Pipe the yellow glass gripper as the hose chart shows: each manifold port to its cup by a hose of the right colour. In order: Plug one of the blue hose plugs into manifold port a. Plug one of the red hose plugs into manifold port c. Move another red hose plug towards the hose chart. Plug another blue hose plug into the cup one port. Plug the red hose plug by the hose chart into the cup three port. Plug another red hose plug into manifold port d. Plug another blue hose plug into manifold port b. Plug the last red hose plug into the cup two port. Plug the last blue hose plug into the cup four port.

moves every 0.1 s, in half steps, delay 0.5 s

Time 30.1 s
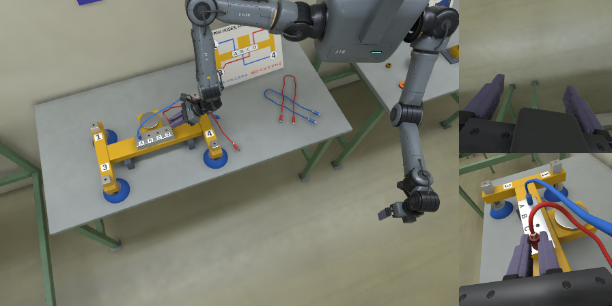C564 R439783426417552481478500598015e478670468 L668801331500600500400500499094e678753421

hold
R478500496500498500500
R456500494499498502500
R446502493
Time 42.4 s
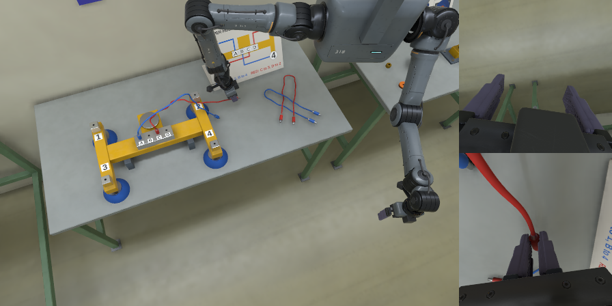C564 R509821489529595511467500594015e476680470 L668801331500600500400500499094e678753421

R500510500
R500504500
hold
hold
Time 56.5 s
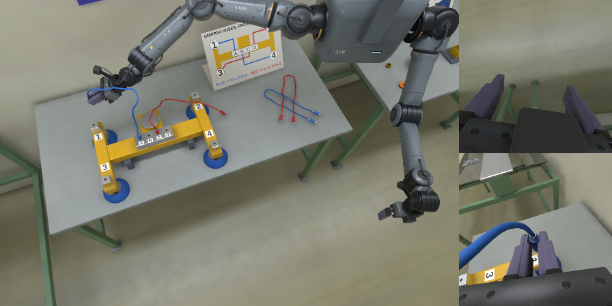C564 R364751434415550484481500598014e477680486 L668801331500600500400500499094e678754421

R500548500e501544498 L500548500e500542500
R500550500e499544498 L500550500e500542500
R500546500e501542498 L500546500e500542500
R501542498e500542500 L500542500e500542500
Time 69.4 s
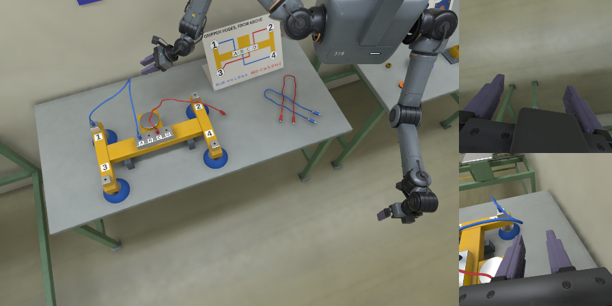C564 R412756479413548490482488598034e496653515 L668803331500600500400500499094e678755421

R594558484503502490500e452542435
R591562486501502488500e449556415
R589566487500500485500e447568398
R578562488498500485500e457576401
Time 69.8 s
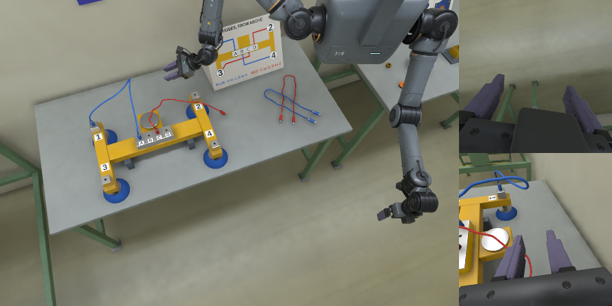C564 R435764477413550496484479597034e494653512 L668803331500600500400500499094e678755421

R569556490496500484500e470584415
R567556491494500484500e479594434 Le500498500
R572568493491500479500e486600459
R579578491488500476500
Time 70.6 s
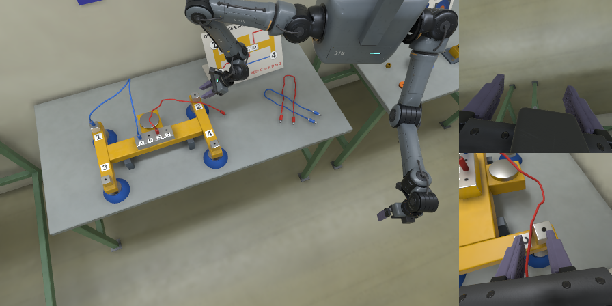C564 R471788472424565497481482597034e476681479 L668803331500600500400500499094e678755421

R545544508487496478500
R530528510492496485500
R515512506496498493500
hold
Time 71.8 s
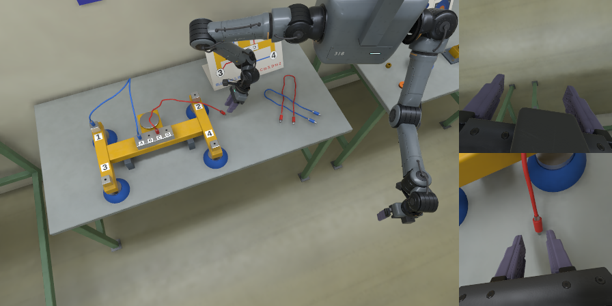C564 R501818471456587479475511596034e477705476 L668803331500600500400500499094e678755421

R496502499
hold
hold
R500500500500500500466
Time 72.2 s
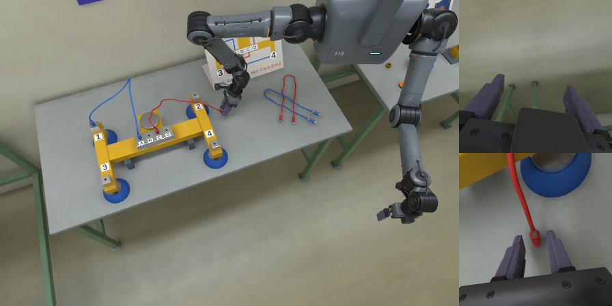C564 R495825471463591480478512597034e476697476 L668803331500600500400500499094e678755421

hold
hold
hold
hold
hold
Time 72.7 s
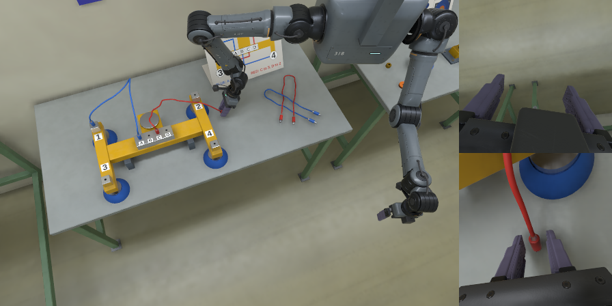C564 R494826470463591480479512597034e476697476 L668803331500600500400500499094e678755421

hold
hold
R506484502
R512464503
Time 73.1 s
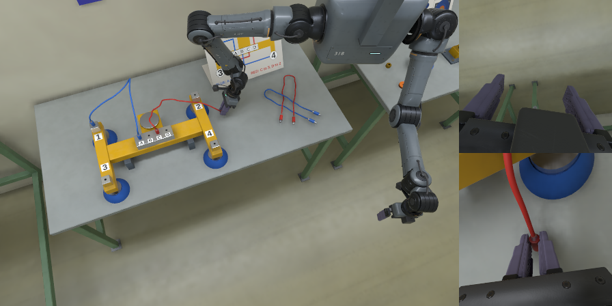C564 R494826470463591480479512597015e476697476 L668803331500600500400500499094e678755421

R511444499501498498500
R505430489504496495500
R486424469504494495500
R466424451503492497500
R453428444502492501500e525390521
R446434439499492502500
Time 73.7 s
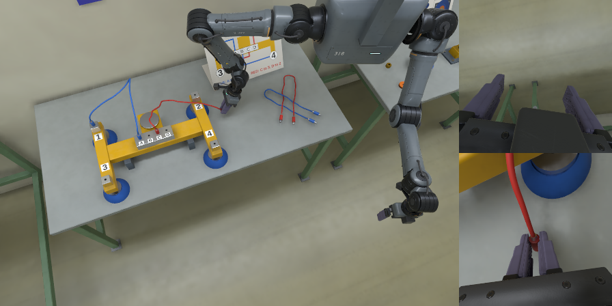C564 R495822471463591481479512597015e476694476 L668803331500600500400500499094e678755421

R441440436498492506500
R435442436499492510500
R431446433496494513500
R429450433495494517500
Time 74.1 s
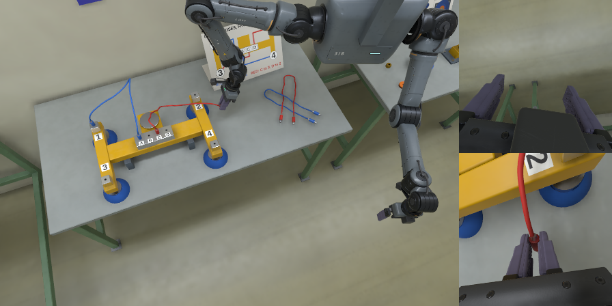C564 R492806464467592481474511596015e478672478 L668803331500600500400500499094e678755421

R425452434495494519500
R425454434495492519500
R423456433492492521500
R423460433492494521500
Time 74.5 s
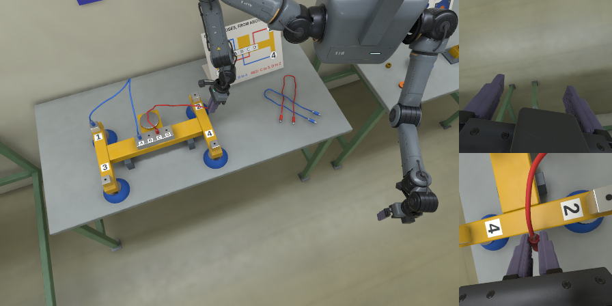C564 R479792450464591478468510594015e484655482 L668803331500600500400500499094e678755421

R421462433494494521500
R419464434494494523500
R418466436494496521500
R420468436494496521500
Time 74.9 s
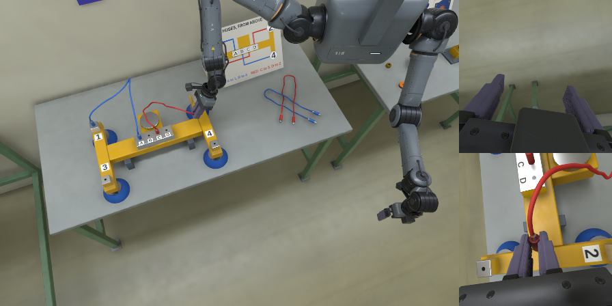C564 R463781436454584473462509592015e486650482 L668803331500600500400500499094e678755421

R418468436494496521500
R418470436493496519500
R418474436493496517500
R418476436496496515500
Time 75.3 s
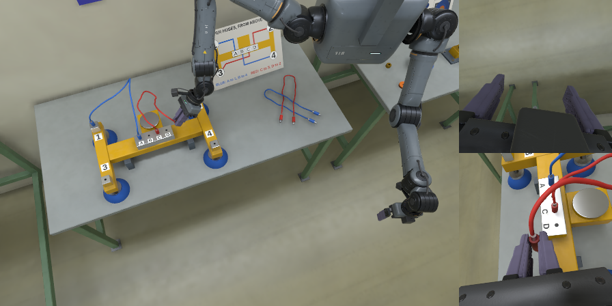C564 R447774422443576467457507590015e485653481 L668803331500600500400500499094e678755421

R418476436496496513500
R418478436497498512500
R420480436497498512500
R422480437497498510500
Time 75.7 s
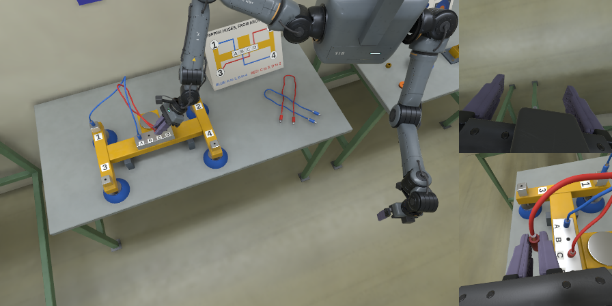C564 R426766406433563461453504588015e482659478 L668803331500600500400500499094e678755421

R428482439498498506500
R435484441499500504500
R456486450
R475490462
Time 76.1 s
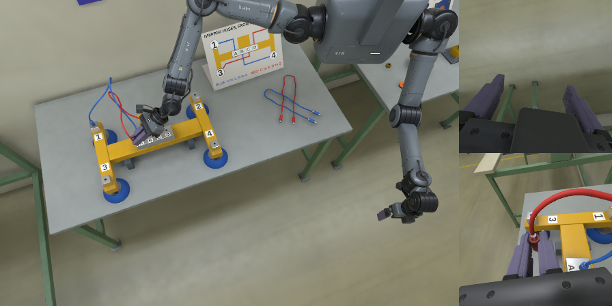C564 R410761393428555458451502587015e478670474 L668803331500600500400500499094e678755421

R489494478
hold
hold
hold
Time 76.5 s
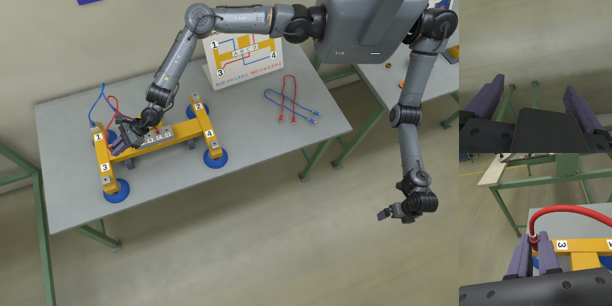C564 R391756378425550457450500587015e476687469 L668803331500600500400500499094e678755421

hold
R501502498 L500502500
R501510498e500512500 L500510500e500514500
R500526500e500524500 L500526500e500528500
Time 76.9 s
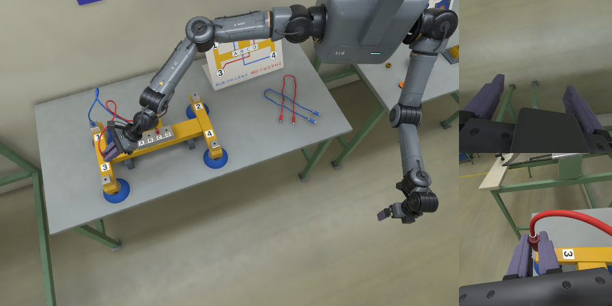C564 R388755373425550457450500587015e476695466 L668803331500600500400500499094e678755421

R500540500e500536500 L500538500e500538500
R500548500e500546500 L500548500e500540500
R500550500e500548500 L500550500e499542502
R499544502e500542500 L500544500e500540500
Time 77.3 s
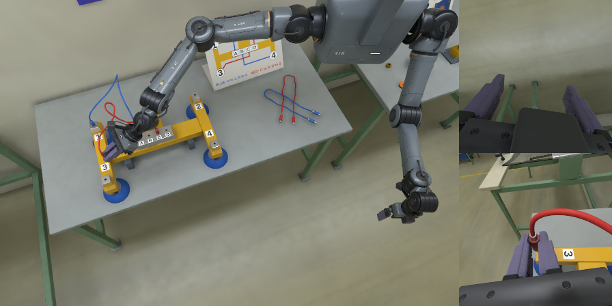C564 R388755373425550457450500587015e476696466 L668804331500600500400500499094e678755421

R500536500e499538502 L500538500e500540500
R500538500e499538502 L500538500e500540500
R500538500e500538500 L500538500e500540500
R500538500e500540500 L500540500e500540500
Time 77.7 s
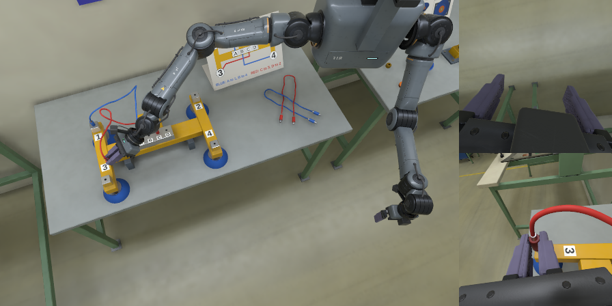C564 R388763372425550457450500587015e476703465 L668812331500600500400500499094e678763421

R500540500e500540500 L500538500e500540500
R500538500e500538500 L500538500e500540500
R501528498e499534502 L500530500e500540500
R500516500e499520502 L500516500e500528500
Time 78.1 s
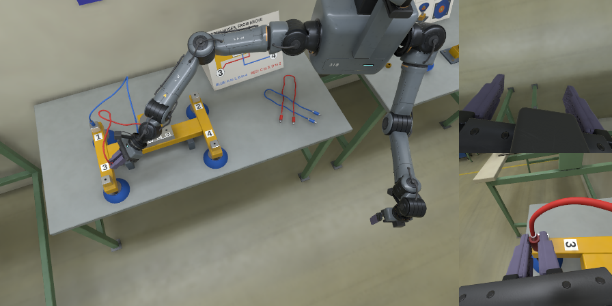C564 R388773373425550457450500587015e476713465 L668821331500600500400500499094e678772421

hold
hold
hold
hold
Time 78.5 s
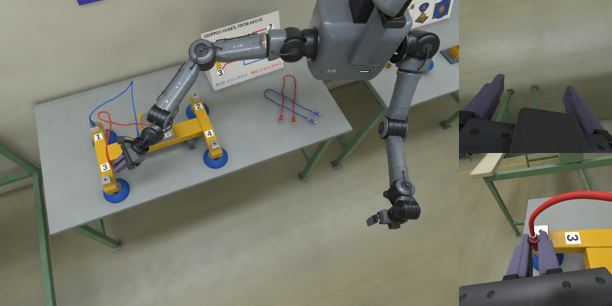C564 R388782373425550457450500587015e476722465 L668830331500600500400500499094e678781421

hold
hold
R478500490
R457500482
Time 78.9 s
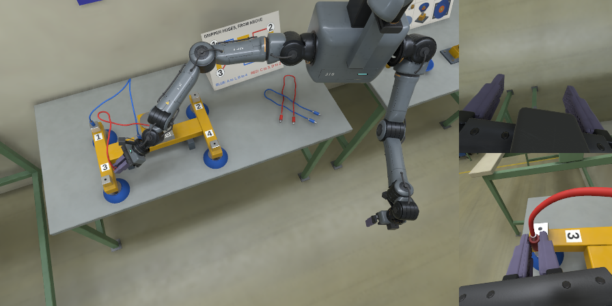C564 R388783373425550457450500587015e476724466 L668832331500600500400500499094e678784421

R450506480500498500500
R448510479
R461514483
R477516487
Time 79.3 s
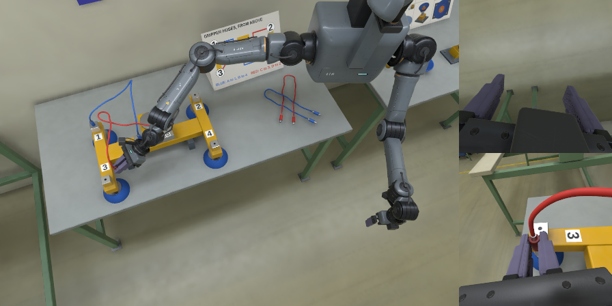C564 R388784373425550457450500587015e476724466 L668832331500600500400500499094e678784421

R488514492
R497510497
R500506500
R499506502
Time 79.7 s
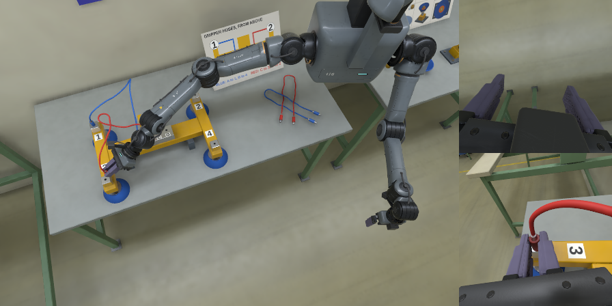C564 R377785369426551456449500586015e480736454 L668832331500600500400500499094e678784421

R500508500
R502512499502500499500
R504514501
R506516502
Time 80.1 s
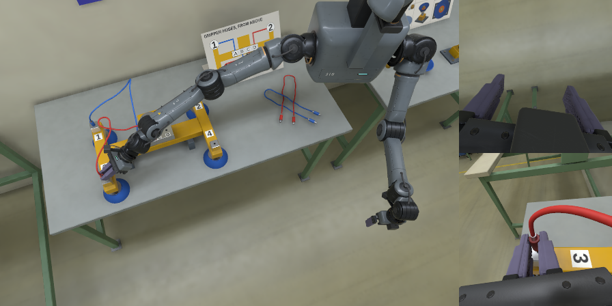C564 R374788367425550456449500586015e483739446 L668832331500600500400500499094e678784421

R506516502
hold
hold
hold
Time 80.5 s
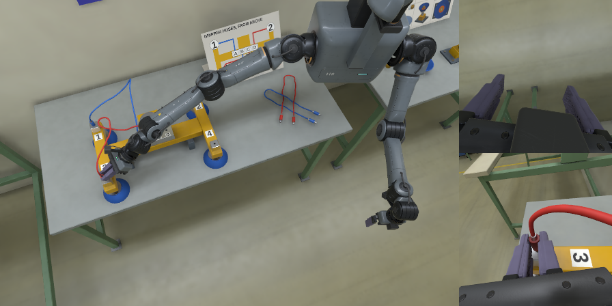C564 R374789367425550457450500586015e484740445 L668832331500600500400500499094e678784421

R506512500
R506516500
R506524500503498497500
R511532499
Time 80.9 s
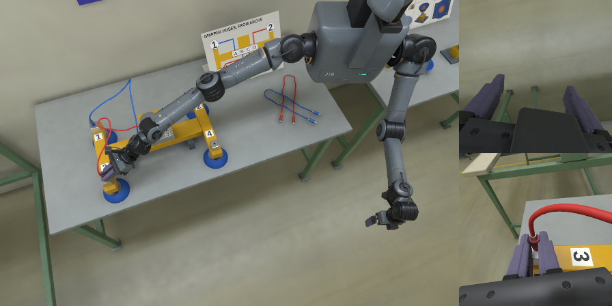C564 R374791367425550457450500586015e484741444 L667832331500600500400500499094e678784421

R513536499504498495500
R515532500
R515534500505498495500
hold
hold
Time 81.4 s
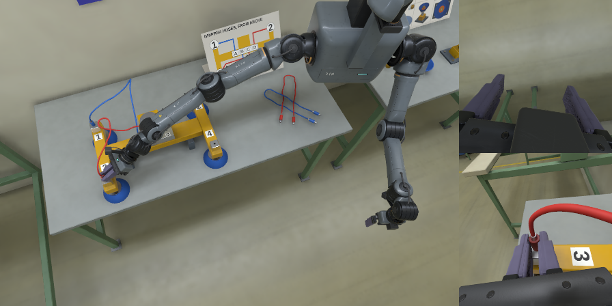C564 R374791367425550456449500586015e485741443 L667832331500600500400500499094e678784421

hold
R510522501504500495500
R504512501501500498500
R500504500
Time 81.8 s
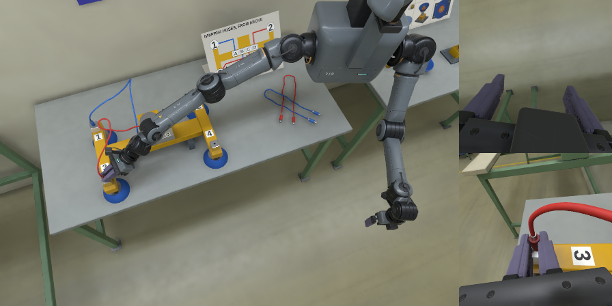C564 R374792367425550456449500586015e485741443 L667832331500600500400500499094e678784421

R498496499500500500500
hold
hold
R498496499498500499513
hold
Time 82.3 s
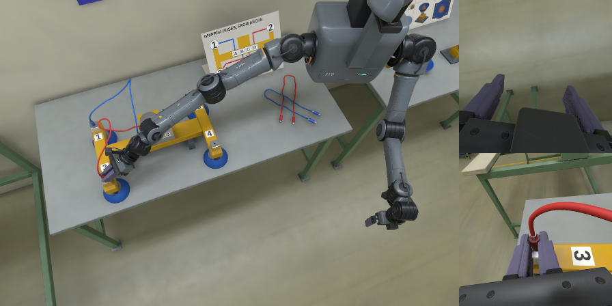C564 R374792367425550456449500586015e485741442 L668832331500600500400500499094e678784421

L498500499
hold
R498496499
hold
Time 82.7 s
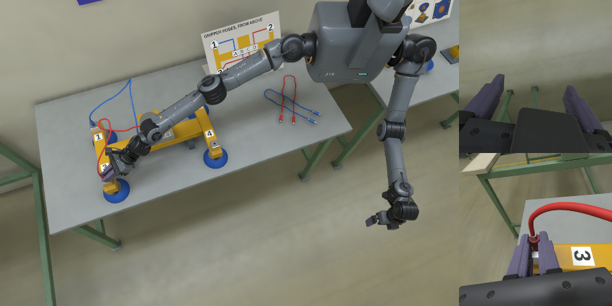C564 R374792367425550456449500586015e486741441 L668832331500600500400500499094e678784421

hold
hold
hold
R511492507
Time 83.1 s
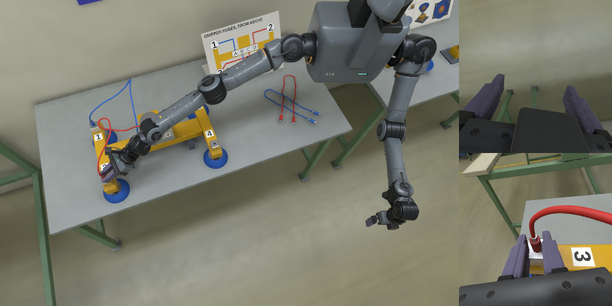C564 R374792367425550456449501586028e485741441 L668832331500600500400500499094e678784421

R524482517
R536474527
R541472524500500500500
R530482512
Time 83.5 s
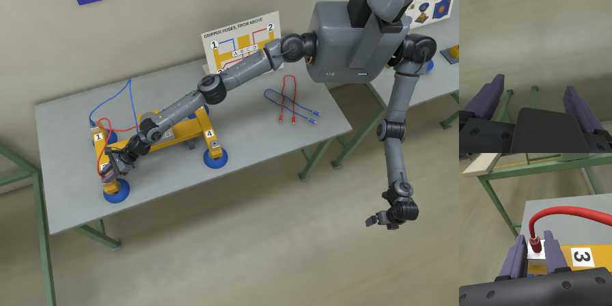C564 R374792367425550456449500586028e485741441 L668832331500600500400500499094e678784421

hold
hold
hold
hold
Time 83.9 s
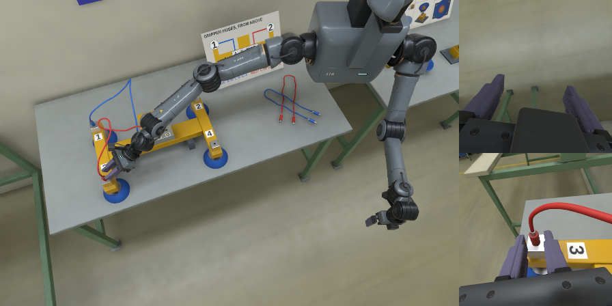C564 R378788370425550456450500586028e479737457 L668832331500600500400500499094e678784421

hold
R500498500 L500498500
R500490500e500490500 L500488500e500488500
R500476500e500476500 L500476500e500474500
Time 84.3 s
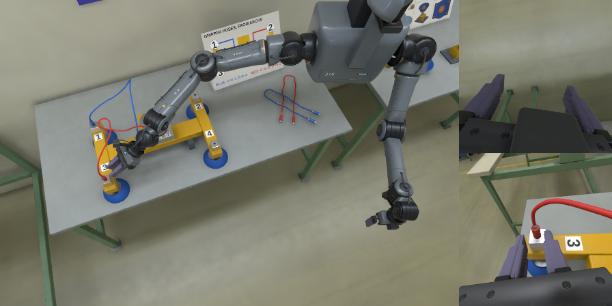C564 R382786372425550456450500586028e478732462 L668832331500600500400500499094e678784421

R500464500e500464500 L501466498e500464500
R500456500e500458500 L500458500e500460500
R500448500e499452502 L500448500e500458500
R500454500e500456500 L500452500e500458500
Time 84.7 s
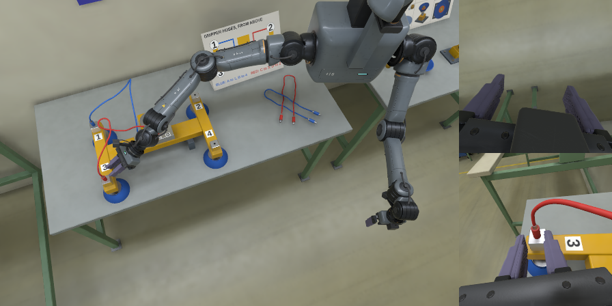C564 R382786372425550456450500586028e478732462 L668832331500600500400500499094e678784421

R500458500e500458500 L500456500e500458500
R500460500e500458500 L500458500e500458500
R500458500e500458500 L500460500e500460500
R500462500e500462500 L498464499e500460500
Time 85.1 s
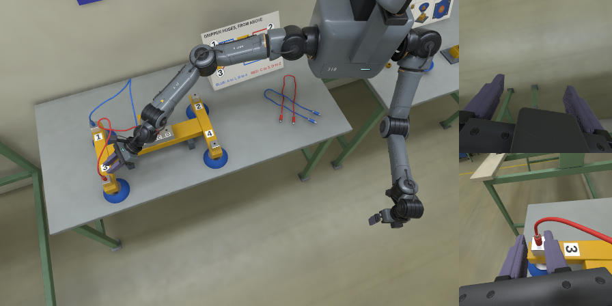C564 R382778372425550456450500586028e477724462 L668824331500600500400500499094e678777421

R500460500e500460500 L500460500e500460500
R500460500e500460500 L500458500e500460500
R500460500e500462500 L500460500e500460500
R500462500e500460500 L500460500e500460500
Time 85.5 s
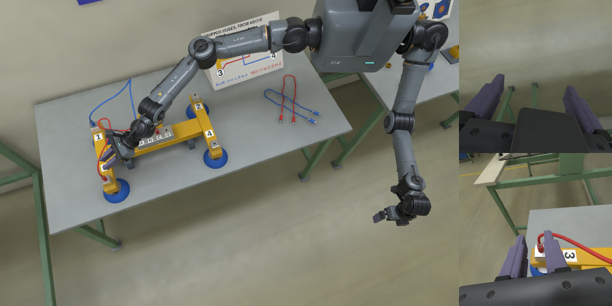C564 R382767372425550456450500586028e477714462 L668813331500600500400500499094e678768421

R500462500e501460498 L500462500e500460500
R500462500e500462500 L500462500e500460500
R500462500e500462500 L500462500e500460500
R500468500e501464498 L500468500e500460500
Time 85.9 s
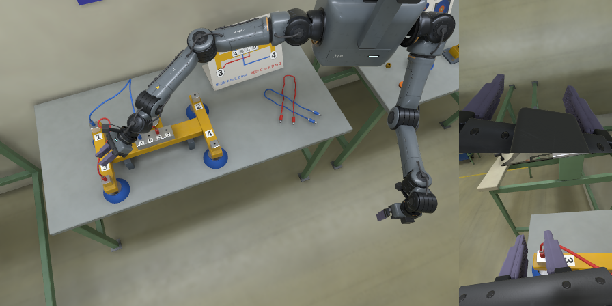C564 R382757372425550456450500586028e477705462 L668804331500600500400500499094e678759421

R500478500e501472496 L500478500e500466500
R500490500 L500490500e500482500
hold
hold
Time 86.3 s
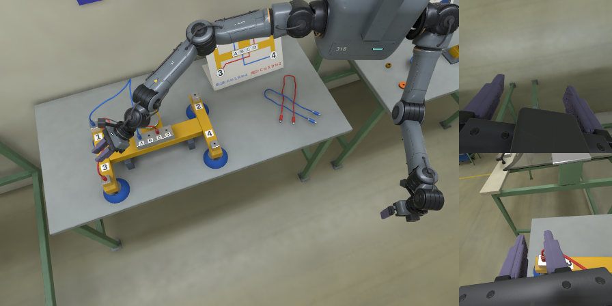C564 R382749372425550456450500586028e477696462 L668795331500600500400500499094e678750421

hold
R500498500 L500498500
R502500501500500500506
R514506495499502498500
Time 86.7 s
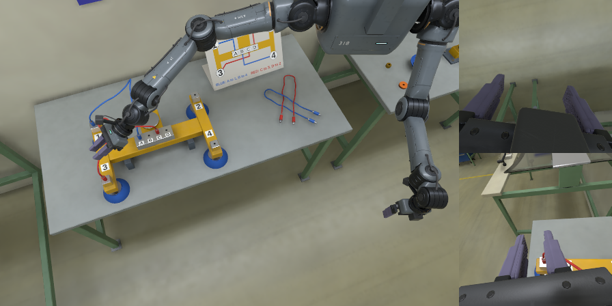C564 R382745372425550456450500586028e478690462 L668791331500600500400500499094e678743421

R528514489495504495500
R550524485492506490500
R566530485489508487500
R580538487486508484500
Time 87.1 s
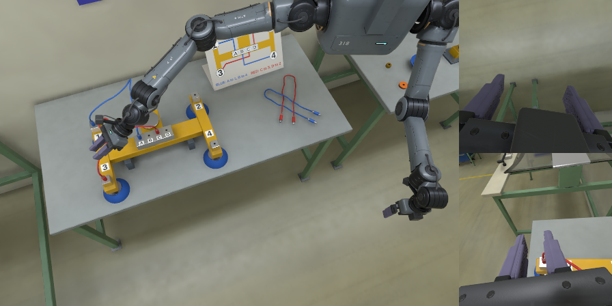C564 R382745372425550456450500586028e478690462 L668791331500600500400500499094e678743421

R590542490485510479500
R595544493486512477500
R598542498486512477500
R598544504486512477500
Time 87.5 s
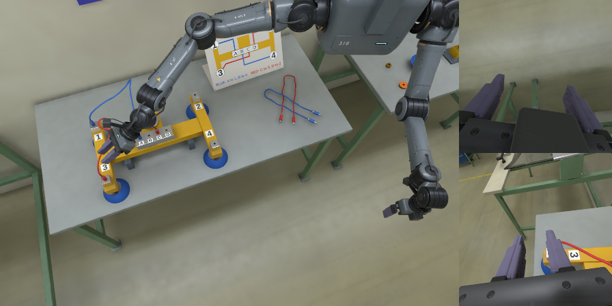C564 R389748370426552456452506588034e477689463 L668791331500600500400500499094e678743421

R597542508484512477500
R598542513484512475500
R598540515485512473500
R597540518485514473500
